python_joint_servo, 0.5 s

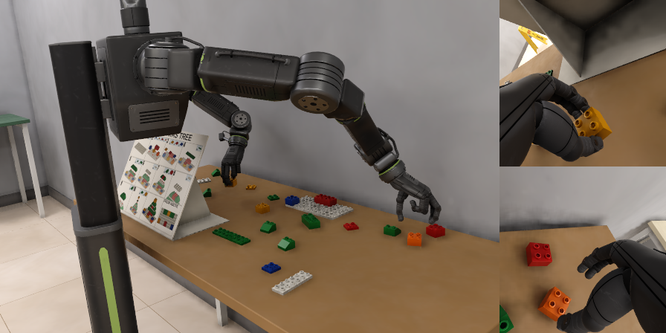R joints 83 42 -122 77 47 -55 107, 598 -343 67, 0 0 -100, 73 -69 0, 56, tips 13 5 105, 20 73 106, 6 74 105, -8 34 55, -18 33 50. L joints 72 61 -110 103 113 -63 -107, 335 240 66, 0 0 -100, 71 71 0, 26, tips 14 -18 104, 20 -57 105, 5 -56 105, -9 -36 47, -19 -35 43. Torso joints 767. Base. Camera -147 -1202 506, 35 90 -25, 92 -38 -8
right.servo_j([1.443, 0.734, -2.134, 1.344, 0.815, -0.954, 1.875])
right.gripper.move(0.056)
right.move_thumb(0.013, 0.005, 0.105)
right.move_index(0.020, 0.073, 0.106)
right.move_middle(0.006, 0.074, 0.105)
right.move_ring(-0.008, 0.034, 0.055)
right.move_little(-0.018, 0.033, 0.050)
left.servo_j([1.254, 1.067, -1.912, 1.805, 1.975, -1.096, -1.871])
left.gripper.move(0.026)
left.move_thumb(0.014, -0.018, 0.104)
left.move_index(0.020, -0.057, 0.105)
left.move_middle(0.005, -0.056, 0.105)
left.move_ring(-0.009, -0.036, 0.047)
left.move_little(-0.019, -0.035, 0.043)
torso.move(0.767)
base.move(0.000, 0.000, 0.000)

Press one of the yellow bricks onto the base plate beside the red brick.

right.servo_j([1.438, 0.729, -2.133, 1.336, 0.815, -0.952, 1.876])
right.move_thumb(0.012, 0.004, 0.105)
right.move_index(0.020, 0.074, 0.106)
right.move_little(-0.017, 0.033, 0.050)
left.servo_j([1.433, 1.010, -1.833, 1.941, 1.976, -0.884, -1.158])
left.gripper.move(0.011)
left.move_thumb(0.016, -0.044, 0.096)
left.move_index(0.018, -0.042, 0.100)
left.move_middle(0.005, -0.044, 0.100)
left.move_ring(-0.009, -0.035, 0.047)
left.move_little(-0.018, -0.035, 0.043)
torso.move(0.768)
